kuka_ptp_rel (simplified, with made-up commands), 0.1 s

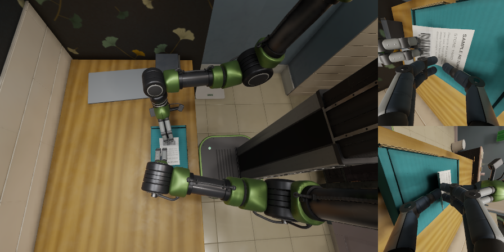R joints -8 5 89 15 -99 -89, 450 -26 960, -18 80 -57, -1 57 82, 0, tips 0 -6 142, 12 6 145, -12 6 145. L joints -12 3 94 2 -96 -77, 476 41 950, 1 -67 -75, 0 75 -67, 9, tips 0 11 143, 12 -15 146, -12 -15 147. Torso joints 789. Base. Camera 429 174 1675, -8 -33 -94, -100 5 7

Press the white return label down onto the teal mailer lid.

R: PTP_REL {A1 -0.16, A2 -0.08, A3 0.31, A4 0.02, A5 -0.19, A6 0.22}
R: SET_thumb({thumb_x 0.0, thumb_y -1.3, thumb_z 0.1})
R: SET_index({index_x 0.0, index_y 1.3, index_z 0.1})
R: SET_middle({middle_x 0.0, middle_y 1.2, middle_z 0.0})
L: GRIP(15.7)
L: SET_thumb({thumb_x 0.0, thumb_y 1.9, thumb_z 0.9})
